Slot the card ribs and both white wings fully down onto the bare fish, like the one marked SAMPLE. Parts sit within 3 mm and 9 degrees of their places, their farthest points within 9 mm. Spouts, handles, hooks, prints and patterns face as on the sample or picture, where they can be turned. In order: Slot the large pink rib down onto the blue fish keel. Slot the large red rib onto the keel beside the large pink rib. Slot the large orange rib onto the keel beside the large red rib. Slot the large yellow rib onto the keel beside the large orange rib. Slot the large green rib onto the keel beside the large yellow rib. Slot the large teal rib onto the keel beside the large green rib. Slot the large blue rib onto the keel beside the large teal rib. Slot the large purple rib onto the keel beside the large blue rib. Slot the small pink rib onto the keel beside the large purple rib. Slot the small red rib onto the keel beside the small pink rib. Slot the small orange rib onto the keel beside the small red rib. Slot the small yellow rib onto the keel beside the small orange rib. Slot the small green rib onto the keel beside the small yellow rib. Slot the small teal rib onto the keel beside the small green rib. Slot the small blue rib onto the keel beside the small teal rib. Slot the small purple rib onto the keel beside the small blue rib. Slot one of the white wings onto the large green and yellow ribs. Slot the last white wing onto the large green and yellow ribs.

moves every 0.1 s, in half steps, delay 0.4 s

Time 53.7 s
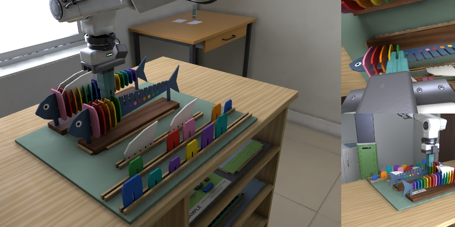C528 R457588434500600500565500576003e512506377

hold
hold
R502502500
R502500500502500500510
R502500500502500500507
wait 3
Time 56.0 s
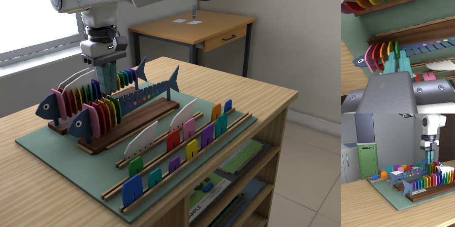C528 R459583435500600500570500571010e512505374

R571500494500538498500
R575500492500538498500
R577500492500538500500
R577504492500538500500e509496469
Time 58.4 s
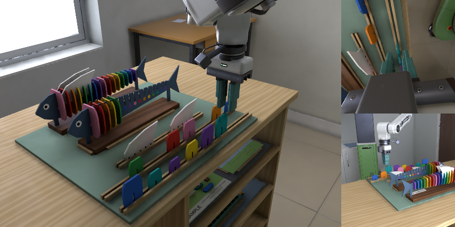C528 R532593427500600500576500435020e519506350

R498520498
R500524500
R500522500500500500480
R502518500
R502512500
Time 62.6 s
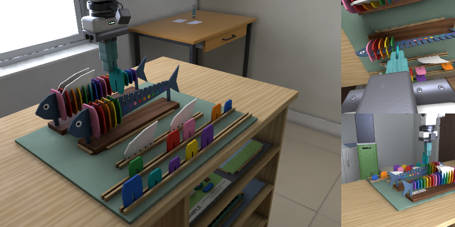C528 R460570438500600500565500576003e509498373

R500512500
R502518500502500500500
R502522500
R500528500e501508506
R500534500
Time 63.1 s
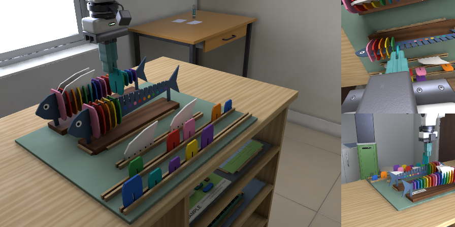C528 R460571438500600500565500576003e509498373

R500538500
R500542498
R500542498
R502542498
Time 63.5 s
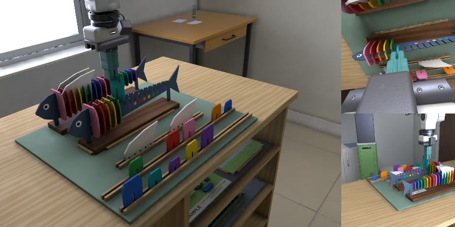C528 R460576438500600500565500576003e510500373

R500536500
R500530500
R500522500
R500516498
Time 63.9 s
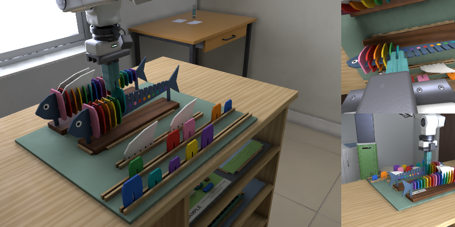C528 R460584438500600501565499576003e511504376

R500510498
hold
hold
hold
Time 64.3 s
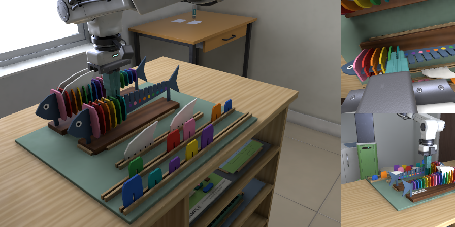C528 R460589438500600500565500576003e512507377

hold
R502504500
R502500500500500500510
R502500500500500500507
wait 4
R500498500
hold
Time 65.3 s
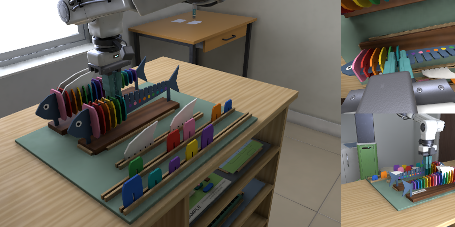C528 R460590438500600500565500576013e512507377

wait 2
R500486500
R500470500500502500500
R500460498500506500500e491476489
R502462500500514500510
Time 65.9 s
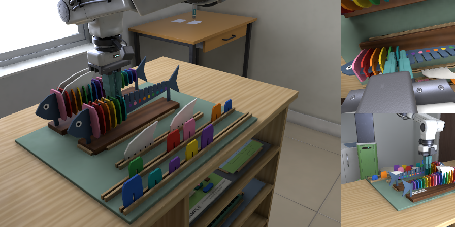C528 R460589438500600500565500576010e512507377

R500474500500524500500
R500490498500532500500
R503496488500536500500
R506498479500538500500
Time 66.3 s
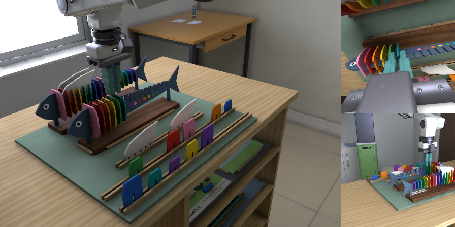C528 R460584438500600500567500574010e511505376

R512500463500538500500
R516500449500538500500e510496447
R519500436500538500500e513492437
R522500426500538500500
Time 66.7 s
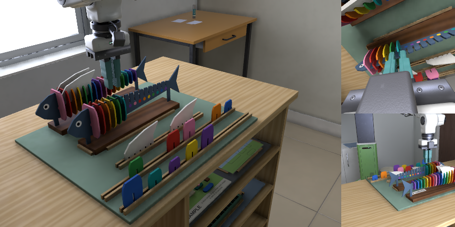C528 R461581437500600500582500558014e511503374

R525506420500538500500
R525510418498538500500
R525512418498538498500
R525516416500536498500e533496433
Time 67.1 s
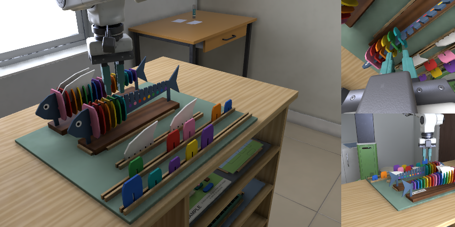C528 R464581426500600500595500532020e513502363

R525520416500536500500
R525520418500538500500
R525522418500538500500
R525522418500538500500
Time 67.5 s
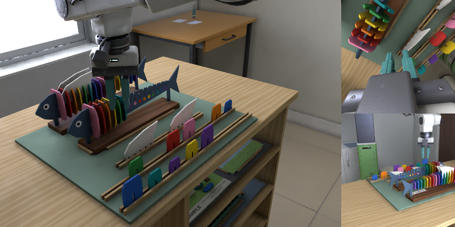C528 R469583409500600500600500504020e520502347

R525520422500538500500e537494452
R522520426498538500500
R519516434498538500500
R518514448500536500500
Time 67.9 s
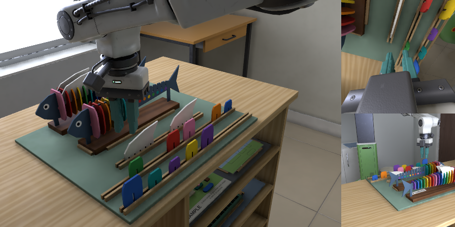C528 R475587391500600500597500476020e528502333

R512510463500530500500
R507506477500524498500
R503502488500514498500
hold
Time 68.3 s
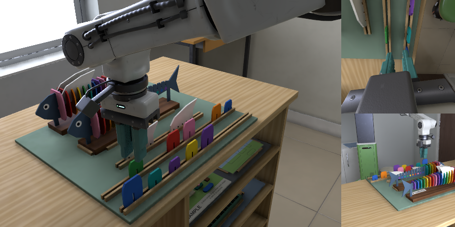C528 R479592375500600500586500449020e536501324

hold
hold
hold
R500508500
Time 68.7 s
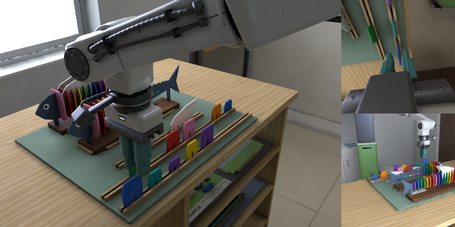C528 R481593369500600500576500435020e539501321

R500518500
R500524502
R500524502500500502480
R500518500
R500510498
hold
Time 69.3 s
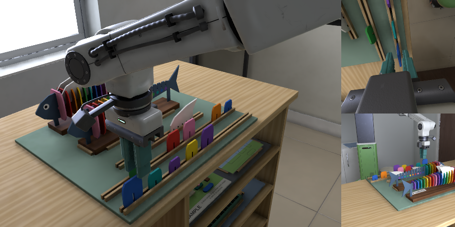C528 R481595369500600500576500434020e539502322

R502502500
hold
hold
hold
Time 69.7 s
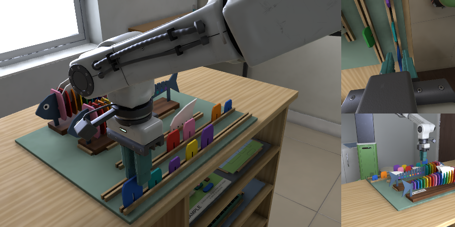C528 R481599369500600500576500434020e540504323

hold
R500486500
R500468502500498498500
R498444504500492498500e495464487
R497424512500484500500
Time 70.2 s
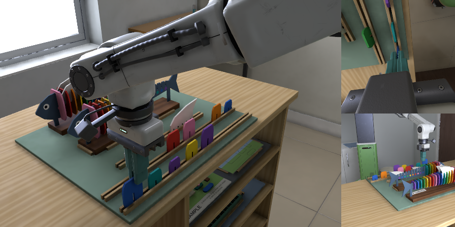C528 R481599369499600500576500434003e540504323

R494414521500474500500
R492414535500466500500
R489416547500464500500
R488422557500462500500e466464520
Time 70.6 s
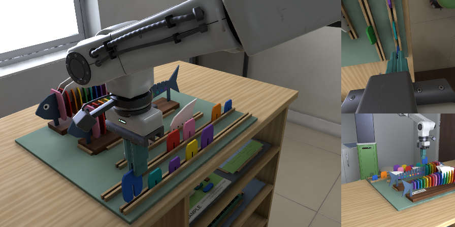C528 R481593370500600500577500436003e539501321

R485440565500462498500e458472532
R483460569500464500500
R482482571500462500500
R482494572500462500500
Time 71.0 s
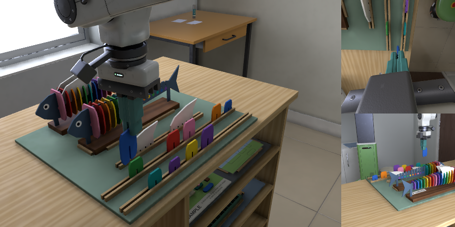C528 R479574377500600500590500456003e536492321

R482500574500462500500
R482500574500464500500e462506558
R482500574500464500500e463504560
R482500574500462502500e467506559
